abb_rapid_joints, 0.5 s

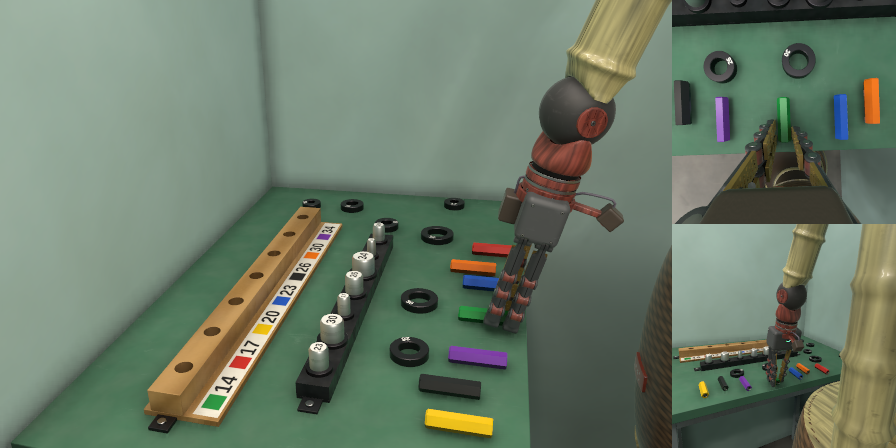R joints -8 -11 47 124 -13 7 21, 392 43 825, 22 0 -98, 0 -100 0, 25. Torso joints 165. Camera 419 789 1268, 24 -88 -40, -97 -25 -3
MoveAbsJ [-7.9,-10.7,46.9,124.1,-13.3,7.5,21.0], vmax, fine, tool0;
g_MoveTo 25.1;
Set_torso [164.7];

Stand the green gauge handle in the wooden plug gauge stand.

MoveAbsJ [-8.0,-10.9,47.5,123.6,-14.1,7.7,21.8], vmax, fine, tool0;
g_MoveTo 14.4;
